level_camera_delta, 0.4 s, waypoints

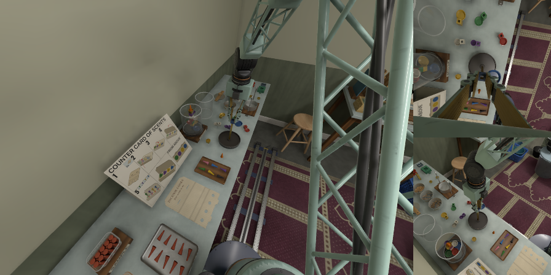R 165 563 648, 0 100 0, 91 0 -42, 22. Base. Camera 781, 0 76 66, 100 0 0

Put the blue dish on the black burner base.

R500609501501500498490 B500500500
